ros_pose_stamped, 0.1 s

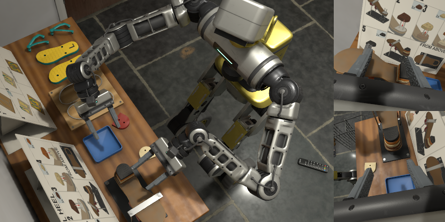R 552 -55 193, 4 69 -72, 100 -6 0, 68. L 553 150 212, 88 -7 -46, -5 -100 6, 66. Camera 804 501 1405, -33 -36 -88, -79 61 5
right_pose: {position: {x: 0.5519, y: -0.0549, z: 0.1932}, orientation: {x: -0.676, y: -0.636, z: -0.271, w: 0.256}}
right_gripper: {position: 0.0678}
left_pose: {position: {x: 0.5534, y: 0.1497, z: 0.2124}, orientation: {x: 0.855, y: -0.009, z: 0.518, w: 0.038}}
left_gripper: {position: 0.0658}

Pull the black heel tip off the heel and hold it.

right_pose: {position: {x: 0.5545, y: -0.0559, z: 0.1902}, orientation: {x: -0.679, y: -0.638, z: -0.265, w: 0.251}}
left_pose: {position: {x: 0.5608, y: 0.1174, z: 0.2011}, orientation: {x: 0.893, y: -0.019, z: 0.448, w: 0.026}}
